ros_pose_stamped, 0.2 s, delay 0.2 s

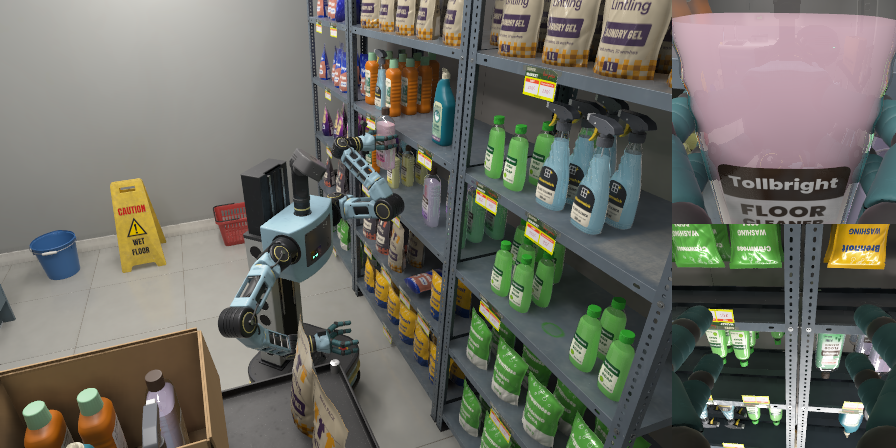R 329 -173 627, 77 64 0, -64 77 0, 89, tips 18 -53 131, 19 52 131, -19 53 131, -19 -53 131. L 233 409 1186, 59 81 0, 81 -59 1, 83, tips 19 50 132, 19 -49 133, -19 -50 133, -19 52 133. Camera 918 -1348 1772, -42 78 -46, 89 46 -4
right_pose: {position: {x: 0.3291, y: -0.1735, z: 0.6274}, orientation: {x: -0.239, y: 0.664, z: 0.243, w: 0.665}}
right_gripper: {position: 0.0891}
right_thumb: {thumb_x: 0.0185, thumb_y: -0.0530, thumb_z: 0.1313}
right_index: {index_x: 0.0186, index_y: 0.0523, index_z: 0.1313}
right_middle: {middle_x: -0.0186, middle_y: 0.0527, middle_z: 0.1315}
right_ring: {ring_x: -0.0186, ring_y: -0.0527, ring_z: 0.1313}
left_pose: {position: {x: 0.2331, y: 0.4089, z: 1.1856}, orientation: {x: -0.628, y: -0.323, z: -0.631, w: 0.321}}
left_gripper: {position: 0.0825}
left_thumb: {thumb_x: 0.0187, thumb_y: 0.0498, thumb_z: 0.1321}
left_index: {index_x: 0.0186, index_y: -0.0489, index_z: 0.1328}
left_middle: {middle_x: -0.0186, middle_y: -0.0504, middle_z: 0.1327}
left_ring: {ring_x: -0.0186, ring_y: 0.0519, ring_z: 0.1330}

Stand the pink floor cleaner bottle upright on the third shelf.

right_pose: {position: {x: 0.3285, y: -0.1738, z: 0.5839}, orientation: {x: -0.239, y: 0.664, z: 0.243, w: 0.665}}
right_thumb: {thumb_x: 0.0185, thumb_y: -0.0523, thumb_z: 0.1309}
right_index: {index_x: 0.0186, index_y: 0.0527, index_z: 0.1313}
right_middle: {middle_x: -0.0186, middle_y: 0.0525, middle_z: 0.1314}
right_ring: {ring_x: -0.0186, ring_y: -0.0525, ring_z: 0.1312}
left_pose: {position: {x: 0.2322, y: 0.4083, z: 1.1441}, orientation: {x: -0.629, y: -0.324, z: -0.631, w: 0.320}}
left_gripper: {position: 0.0676}
left_thumb: {thumb_x: 0.0189, thumb_y: 0.0276, thumb_z: 0.1321}
left_index: {index_x: 0.0186, index_y: -0.0120, index_z: 0.1291}
left_middle: {middle_x: -0.0186, middle_y: -0.0111, middle_z: 0.1288}
left_ring: {ring_x: -0.0186, ring_y: 0.0118, ring_z: 0.1300}
